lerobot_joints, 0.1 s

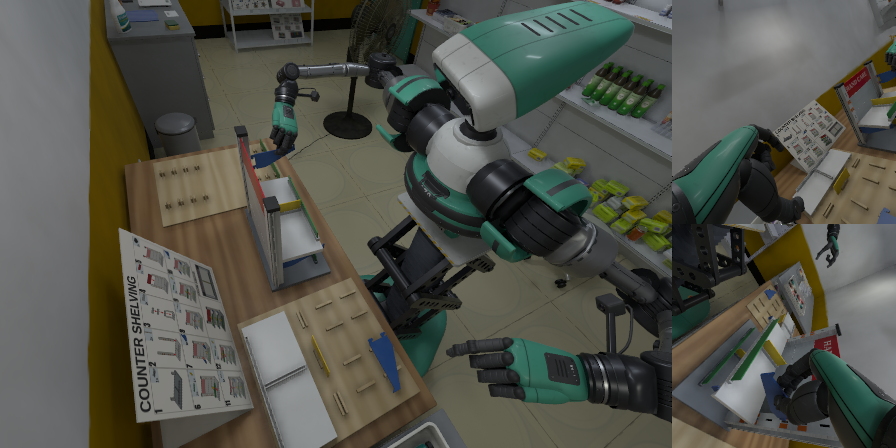R joints 106 114 -95 118 127 -69 -97, 359 -395 997, 42 2 -90, 5 100 5, 0, tips 15 39 124, 23 51 125, 6 52 125, -10 43 56, -22 41 51. L joints 123 137 -94 135 -49 61 146, 307 348 1096, 34 -41 -85, -75 43 -50, 47, tips 15 -5 123, 15 -89 124, 6 -43 74, -10 -40 66, -22 -39 59. Torso joints 249. Base. Camera 610 374 1582, -36 -56 -75, -89 45 9
{"right_j1.pos": 105.8, "right_j2.pos": 113.6, "right_j3.pos": -95.2, "right_j4.pos": 117.9, "right_j5.pos": 127.4, "right_j6.pos": -68.6, "right_j7.pos": -96.7, "right_grip.pos": 0, "right_thumb_x.pos": 15.0, "right_thumb_y.pos": 38.9, "right_thumb_z.pos": 123.6, "right_index_x.pos": 23.3, "right_index_y.pos": 51.4, "right_index_z.pos": 125.2, "right_middle_x.pos": 5.6, "right_middle_y.pos": 52.1, "right_middle_z.pos": 124.7, "right_ring_x.pos": -9.9, "right_ring_y.pos": 42.6, "right_ring_z.pos": 55.8, "right_little_x.pos": -21.7, "right_little_y.pos": 41.4, "right_little_z.pos": 50.8, "left_j1.pos": 123.1, "left_j2.pos": 137.0, "left_j3.pos": -94.2, "left_j4.pos": 134.7, "left_j5.pos": -49.2, "left_j6.pos": 60.8, "left_j7.pos": 145.5, "left_grip.pos": 49, "left_thumb_x.pos": 15.1, "left_thumb_y.pos": -4.5, "left_thumb_z.pos": 122.8, "left_index_x.pos": 15.3, "left_index_y.pos": -89.2, "left_index_z.pos": 123.7, "left_middle_x.pos": 6.1, "left_middle_y.pos": -43.5, "left_middle_z.pos": 74.2, "left_ring_x.pos": -10.3, "left_ring_y.pos": -39.8, "left_ring_z.pos": 65.8, "left_little_x.pos": -21.8, "left_little_y.pos": -38.9, "left_little_z.pos": 59.1, "t1.pos": 248.8, "forward.pos": 0.0, "left.pos": 0.0, "turn_left.pos": 0.0}

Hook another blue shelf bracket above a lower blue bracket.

{"right_j1.pos": 105.7, "right_j2.pos": 112.8, "right_j3.pos": -95.2, "right_j4.pos": 117.4, "right_j5.pos": 127.4, "right_j6.pos": -68.4, "right_j7.pos": -96.6, "right_grip.pos": 0, "right_thumb_x.pos": 16.2, "right_thumb_y.pos": 55.8, "right_thumb_z.pos": 116.7, "right_index_x.pos": 22.1, "right_index_y.pos": 42.8, "right_index_z.pos": 121.5, "right_middle_x.pos": 5.2, "right_middle_y.pos": 43.7, "right_middle_z.pos": 120.1, "right_ring_x.pos": -10.1, "right_ring_y.pos": 42.8, "right_ring_z.pos": 55.6, "right_little_x.pos": -21.3, "right_little_y.pos": 41.3, "right_little_z.pos": 50.7, "left_j1.pos": 123.1, "left_j2.pos": 137.1, "left_j3.pos": -94.2, "left_j4.pos": 134.7, "left_j5.pos": -49.2, "left_j6.pos": 60.8, "left_j7.pos": 145.5, "left_grip.pos": 49, "left_thumb_x.pos": 15.1, "left_thumb_y.pos": -4.4, "left_thumb_z.pos": 122.7, "left_index_x.pos": 15.7, "left_index_y.pos": -88.7, "left_index_z.pos": 123.0, "left_middle_x.pos": 6.1, "left_middle_y.pos": -43.5, "left_middle_z.pos": 74.3, "left_ring_x.pos": -10.4, "left_ring_y.pos": -39.8, "left_ring_z.pos": 65.8, "left_little_x.pos": -21.4, "left_little_y.pos": -39.2, "left_little_z.pos": 58.4, "t1.pos": 248.8, "forward.pos": 0.0, "left.pos": 0.0, "turn_left.pos": 0.0}
